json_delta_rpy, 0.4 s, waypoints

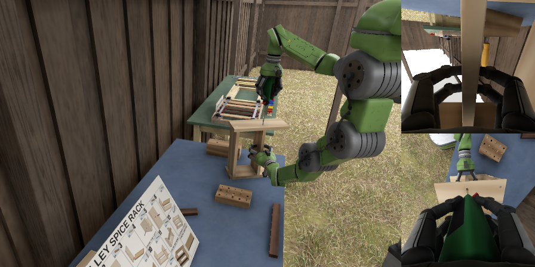R 622 109 424, 3 2 -100, 20 98 2, 18, tips 20 -16 145, 18 18 145, -18 18 145, -18 -18 145. L 653 104 139, 99 -16 2, 16 99 0, 9, tips 18 12 130, 18 -13 130, -18 -13 131, -18 13 131. Base. Camera -370 797 790, 84 -32 -43, -34 -94 3

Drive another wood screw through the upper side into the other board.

{"right": {"position": {"x": -1.1, "y": -1.0, "z": -11.9}, "rotation": {"roll": -0.3, "pitch": 0.4, "yaw": -0.2}, "grip": 0.02, "thumb": {"thumb_x": -1.0, "thumb_y": 28.9, "thumb_z": -16.0}, "index": {"index_x": 1.0, "index_y": -42.0, "index_z": -26.9}, "middle": {"middle_x": 1.0, "middle_y": -42.1, "middle_z": -26.0}, "ring": {"ring_x": 1.0, "ring_y": 41.0, "ring_z": -24.9}}, "left": {"position": {"x": 0.4, "y": 0.2, "z": -0.2}, "rotation": {"roll": 0.0, "pitch": 0.3, "yaw": 0.0}, "grip": 0.00, "thumb": {"thumb_x": 0.0, "thumb_y": -20.3, "thumb_z": -16.4}, "index": {"index_x": 1.0, "index_y": 32.1, "index_z": -36.9}, "middle": {"middle_x": 1.0, "middle_y": 33.0, "middle_z": -27.1}, "ring": {"ring_x": 1.0, "ring_y": -31.9, "ring_z": -24.1}}, "base": {"forward": -0.1, "left": -0.2, "turn_left": 0.0}}
